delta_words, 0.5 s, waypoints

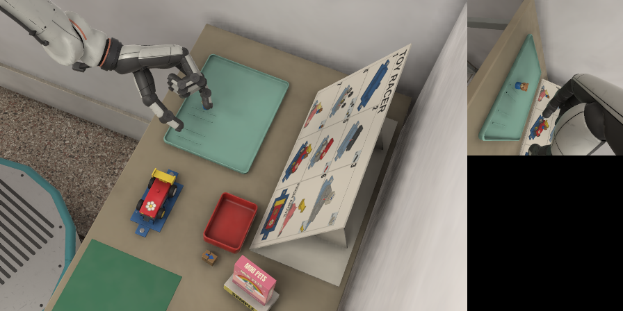R -30 1232 779, 57 55 -61, 74 -1 67, 36, tips 21 27 176, 22 106 178, 9 62 105, -14 57 94, -31 55 85. Camera 1328, 4 88 48, 100 -5 0

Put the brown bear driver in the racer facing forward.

R right 27 down 22 away 64 tipnear 1 ccw 35 tipleft 1 open 1t499500500i500500500m499500499r500501500l501500500
